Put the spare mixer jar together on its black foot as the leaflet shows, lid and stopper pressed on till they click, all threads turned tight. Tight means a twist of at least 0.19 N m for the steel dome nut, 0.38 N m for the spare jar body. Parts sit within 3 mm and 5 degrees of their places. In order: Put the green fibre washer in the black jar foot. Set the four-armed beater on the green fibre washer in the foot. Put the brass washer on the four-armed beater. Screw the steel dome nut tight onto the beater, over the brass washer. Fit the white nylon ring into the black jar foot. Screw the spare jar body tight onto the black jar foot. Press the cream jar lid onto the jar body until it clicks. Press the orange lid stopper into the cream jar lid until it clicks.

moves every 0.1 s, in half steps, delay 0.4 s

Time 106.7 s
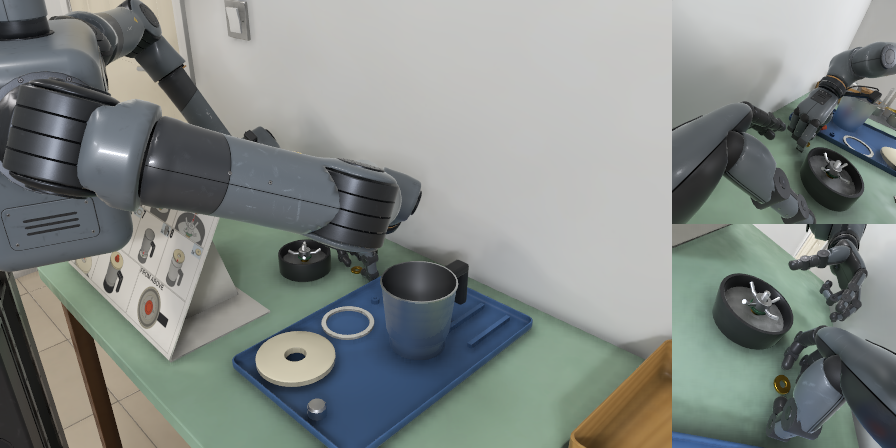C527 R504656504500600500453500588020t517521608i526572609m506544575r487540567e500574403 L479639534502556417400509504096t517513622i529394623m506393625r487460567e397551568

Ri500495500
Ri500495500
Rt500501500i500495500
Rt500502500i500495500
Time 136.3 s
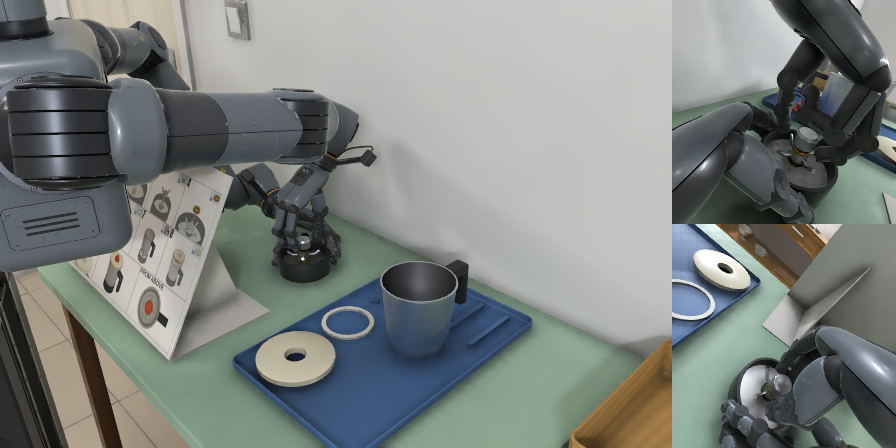C527 R479639506499600501433500426036t517520624i526573624m506572624r487540566e481564445 L480651510502556417401509504095t517509623i529395624m506401626r486457556e400562567

Rt501513497i500494499m500494498
Rr500500497
Rt501509497i499493498m500493498r500500497
Rt500506499i500494499m500494499r500500497
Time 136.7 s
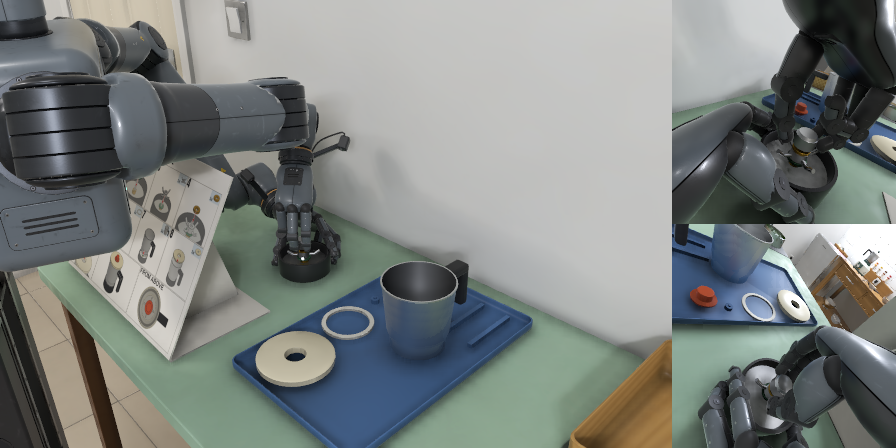C527 R479639507499600500492499400027t517526623i526570625m506570625r487540566e476562450 L480651510502556417400509504095t517509623i529395624m506401626r486457556e400562567

Rt500505499i500495499m500495499r500500497
Rt501506499i500495499m500494499r500500497
R500500500t501509498i499493499m500493498
R500500498t501510497r500501498
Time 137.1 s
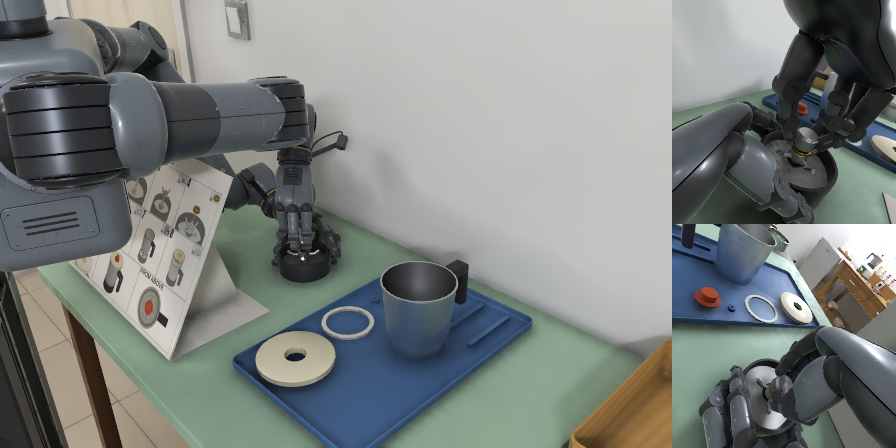C527 R479639507500600499492499400019t517532622i525568624m506568624r487540562e476562450 L480651510502556417400509504094t517509623i529395624m506401626r486457556e400562567

R500500496502514500500t501511497i499492498m500492498
R502500496502556500500r500501499
R502500496500592500500t501507499i500496499m500495499r500501499e513510485
R500502496500606500500t501509498i500496499m500494498r500501499
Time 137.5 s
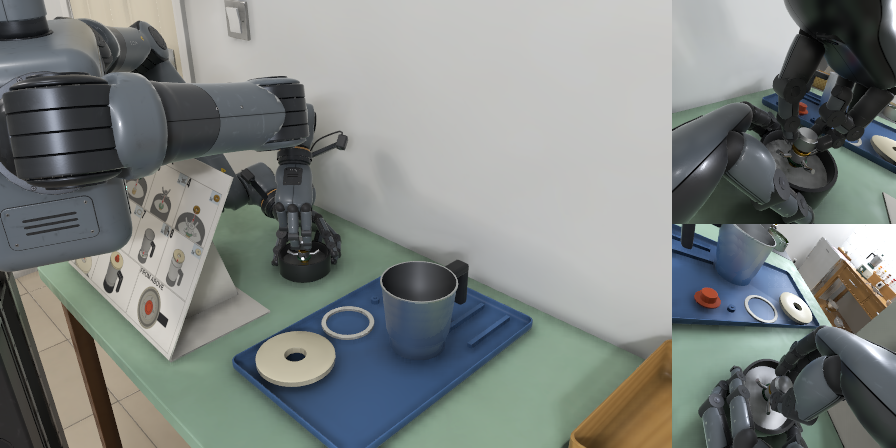C527 R479639507500600499492499400019t517532622i525567624m506567624r487540559e476562450 L480651510502556417400509504094t517509623i529395624m506401626r486457556e400562567

R500502496500610500500t502511497i500495499r500501499e551506449
R500502496502612502500t502513496i500494498m500493497
R498502496502612502500e570502412 Lt501484503i500510503m499506501
R498502498500610500500
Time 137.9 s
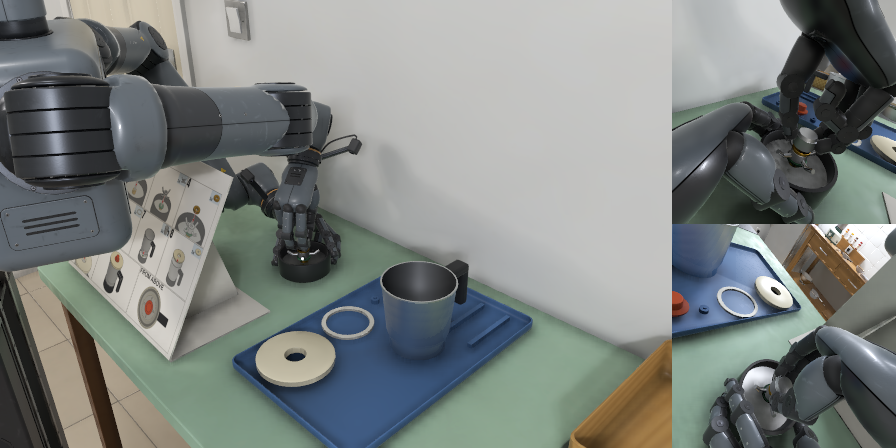C527 R479639506500600500456500410019t517531623i525566624m506567624r487542557e478563448 L480651510502556417400509504094t517509623i529395624m506401626r486457556e400562567

R498502498500610500500 Li500511503m499506500
R496502498502612502500e550486394 Li500511503m499506500
R498502498504606502500t501508498i500496499m500496499 Li500511503m499506500
R498502500502590500500t500502500i500499500m500499500e526454436 Li500510503m499506501
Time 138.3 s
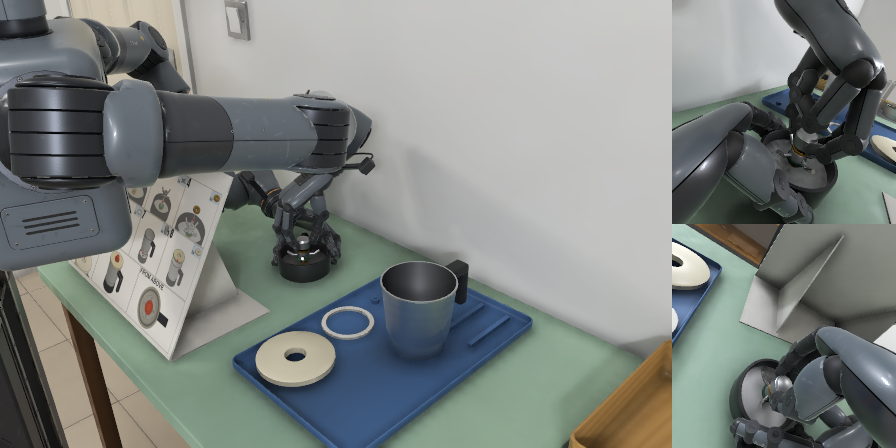C527 R479639506501600500404501473018t517531623i525566624m506566624r486543556e491564433 L480651510502556417400509504095t517509623i529395624m506401626r486457556e400562567

R496500502502578500500t500499500i500501500m500501500e516414475
R498500504502566500500t500499500i500501500m500501500e503386512 Li500511503m499506500e502498500
R498500500502538502500t500499500i500502500m500503500 Li500511503m499506500
R498500500502506502500t501499500i500503500m500503500
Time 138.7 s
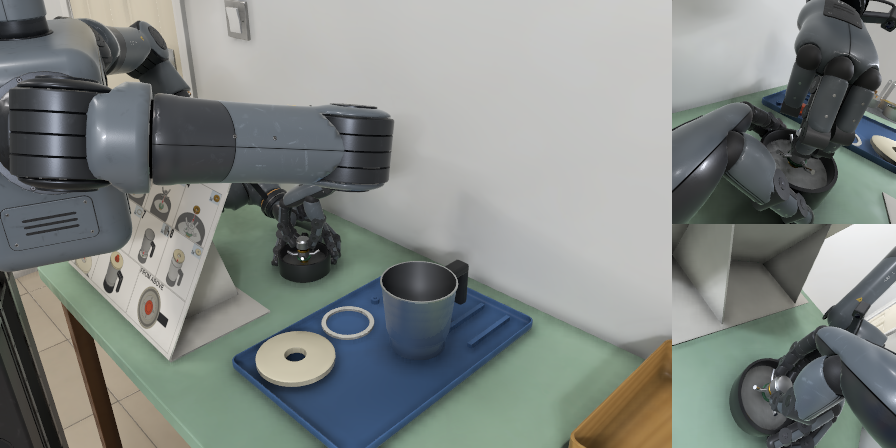C527 R479639505501600499415501552018t517531623i525566624m506566624r486543556e502561413 L480651510502556417400509504094t516509623i529396624m506401626r486457556e400562567

R500502498500470500500t501495500i500505500m500504500r500499503e503560486 Li500510502m499506500
R502500498500442500500t501493499i500503500m500503500r500498506e499600486 Li500510502m499506500
R502502498500430500500t500494500r500498506 Lt502484503i500509502m499506500
R502502498500416500500m500501500r500499506 Li500508503m499506501
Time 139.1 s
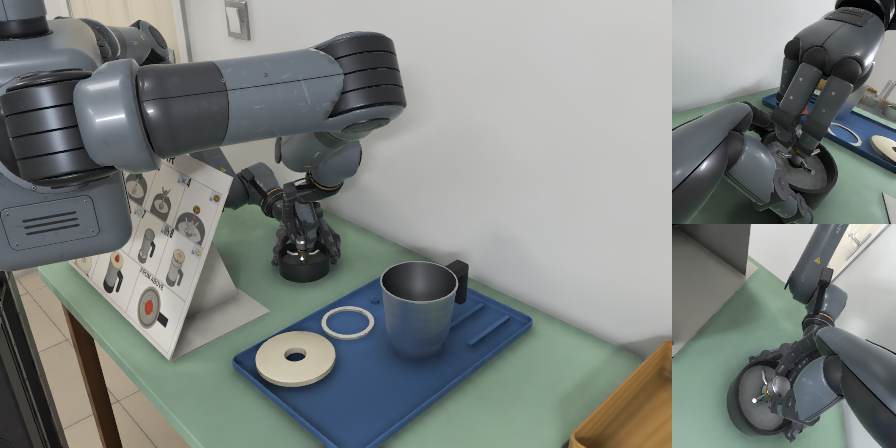C527 R478639506500600499447501585024t516528623i525568624m506568624r486543556e503543412 L480651510502556417400509504094t516509623i529396624m506401626r486457556e400561567

R500498502498398502500t500499500r500500505 Li500508503m499506501
R500498502498390502500i500501500e454522600 Lt502479504i500515503m499512499
R500498502498390500500 Li500517503m499512499
R500498502498390500500 Li500516503m499510499
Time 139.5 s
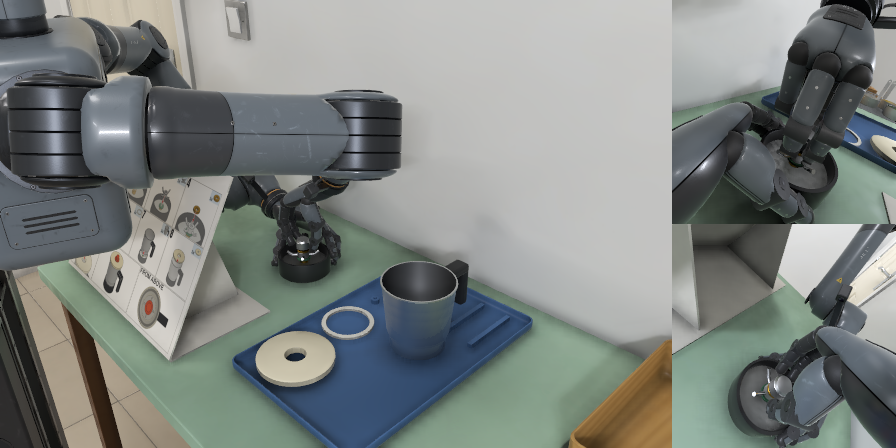C527 R479639505500600500421500561034t517521623i526572624m506572624r487541562e503558411 L480651509502556417400509504094t517509623i529397624m506401626r486457556e400561567

R500498502498388500500e429494598 Li500513502m499506500
R500498504498388498500 Li500513502m499506500
R502496504500390498500t500501500i500499500m500499500 Li500513502m499506500
R500498502498390498500t500507500i499493500m500493500e456486540 Li500513502m499506500
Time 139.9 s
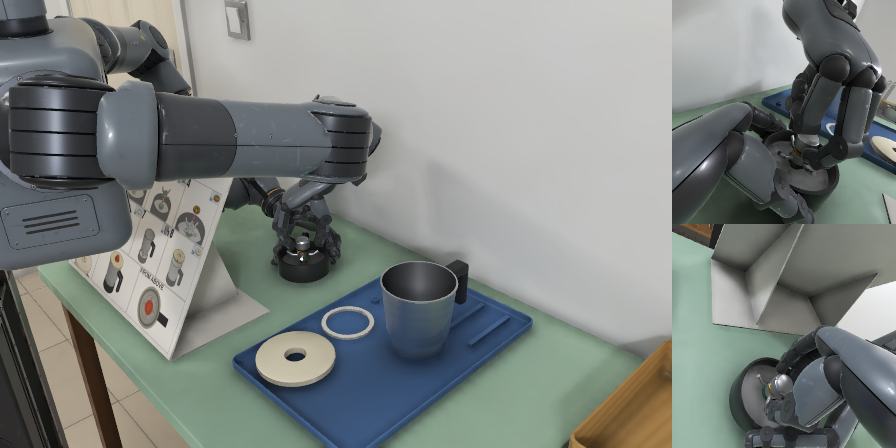C527 R479639505500600501401500486035t517520623i526573624m506572624r487541566e494564429 L480650510502556417401509504094t516511623i529397624m506404626r486457556e400561567

R502498502498394496500t500511500i499489500m500489500 Li500513502m499506500
R500498502498430496500t500505500i500495500m500496500 Li500512502m499506500
R502500502500474498500t500500499i500502500m500501499 Li500512502m499507500
Rt500503499i500500499m500499498r500500497 Li500513502m499507500
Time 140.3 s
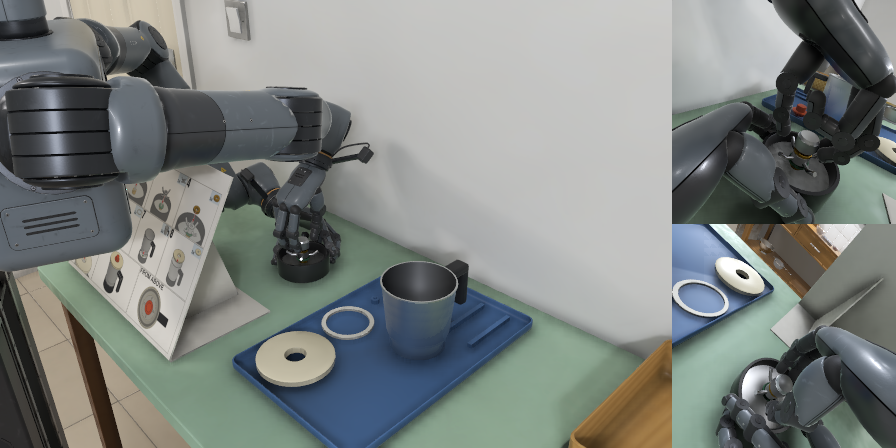C527 R479639506498600501444500417035t517521623i526573624m506572624r487541566e480564446 L480650510502556417401510504093t516511623i529397625m506404626r486457556e400562567

R504500500500506498500t501510497i500496498m500496497 Li500513502m499507500
R502500500500542498500m500495498r500500497 Li500512502m499507500
R504500498500586500500t501510498i499493499m500492499r500500497e509508489 Li500512502m499507500
R502500498500606500500t501509498m500492498r500500497 Li500512502m499507500
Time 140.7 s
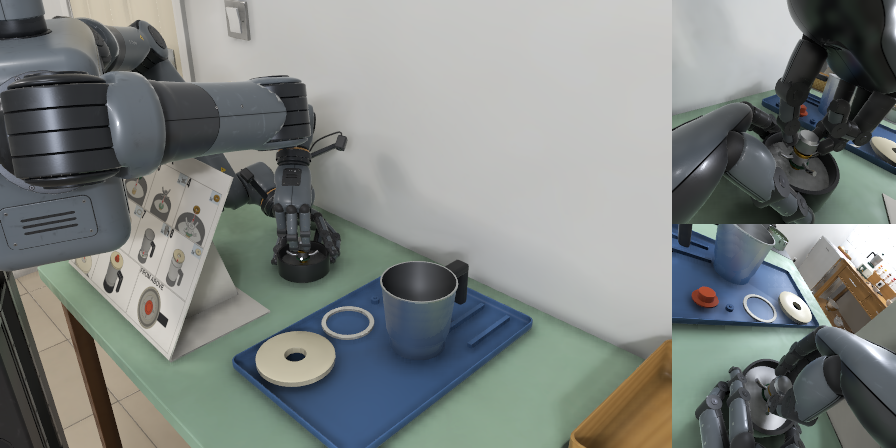C527 R478639506499600500492500400022t517528623i525567625m506567625r487541566e477562449 L480650510502556417401510504093t516510623i529397625m506404626r486457556e400561567

R502498498500610500500m500492498r500500497 Li500512502m499507500
R502500498500612500500r500500497e560504433 Li500512502m498507500
R502500498502612500500 Li500512502m498507500
R500500498502612500500r500501498e569500404 Li500512502m498507500
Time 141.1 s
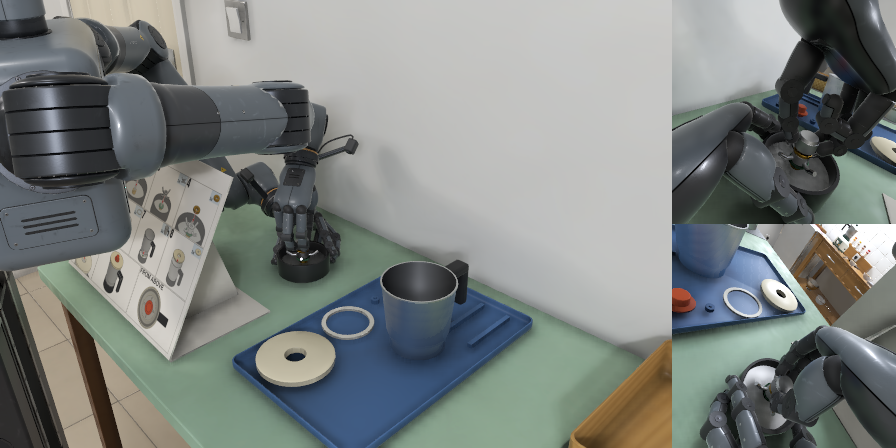C527 R479639506500600500461500408019t517532622i525567624m506567624r487541563e478563448 L480650510502556417401510504093t516510623i529397625m506404626r486457556e400561567

R500500498502612502500 Li500512502m498507500
R500500500502612502500e552486396 Li500512502m498507500
R500500500502610500500t501508498i500495499m500495499r500501499 Li500512502m498507500
R500500502502596500500t500503499i500498499m500498499r500500499e531456431 Li500512502m498507500
